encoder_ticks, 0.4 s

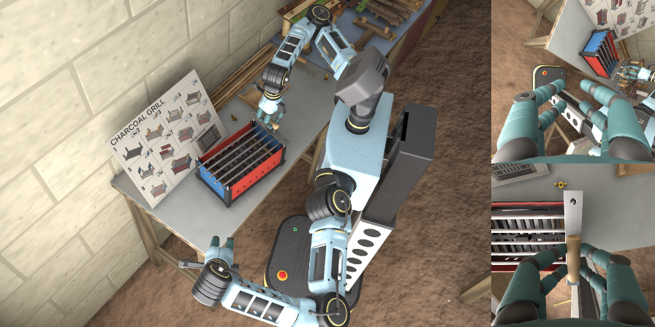R joints 106 50 -94 133 -76 89 22, 327 -129 985, 0 0 -100, -49 -87 0, 13, tips 18 -13 130, 19 16 131, -19 15 131, -19 -14 130. L joints 123 109 -91 102 -51 112 -67, 302 433 1100, 13 -63 -77, 14 -75 64, 20, tips 19 18 131, 19 -18 131, -19 -18 131, -19 18 131. Torso joints 661. Base. Camera 142 840 2157, 15 -54 -83, -95 -31 3
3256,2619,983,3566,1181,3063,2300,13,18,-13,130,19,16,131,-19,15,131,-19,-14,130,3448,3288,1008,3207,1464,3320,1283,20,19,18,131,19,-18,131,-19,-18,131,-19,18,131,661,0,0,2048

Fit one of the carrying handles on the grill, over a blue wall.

3238,2609,966,3558,1165,3060,2288,0,18,12,116,19,-25,102,-19,-24,103,-19,23,104,3448,3289,1008,3207,1464,3320,1283,20,19,18,131,19,-18,131,-19,-18,131,-19,18,131,661,0,0,2048
